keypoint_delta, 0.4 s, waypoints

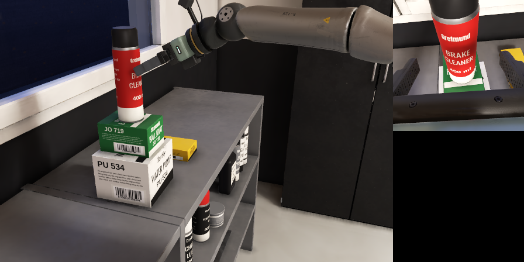R -107 188 845, -83 47 31, 35 0 94, 110. Camera 877, 0 39 92, 100 0 0

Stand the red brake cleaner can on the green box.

R552471481500501501500501501
